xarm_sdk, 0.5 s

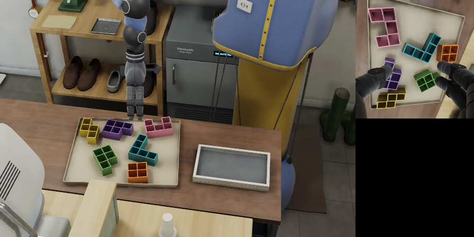R 714 -176 175, 22 11 -97, 80 55 24, 78, tips 0 -51 177, 15 49 178, -15 49 178. Base. Camera 1671 592 1266, -62 -39 -68, -53 85 1
arm.set_servo_cartesian([713.8, -176.2, 175.4, 166.0, 1.8, 124.3])
arm.set_gripper_position(437)
arm.move_thumb(0.0, -51.2, 176.5)
arm.move_index(15.2, 49.5, 178.0)
arm.move_middle(-15.2, 49.5, 178.0)
base.move(0.0, 0.0, 0.0)

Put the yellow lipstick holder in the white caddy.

arm.set_servo_cartesian([762.6, -284.6, 135.5, 172.4, 3.9, 120.2])
arm.set_gripper_position(438)
arm.move_thumb(0.0, -50.9, 176.7)
arm.move_index(15.2, 49.9, 178.1)
arm.move_middle(-15.2, 49.9, 178.1)
base.move(0.0, 0.1, 0.0)
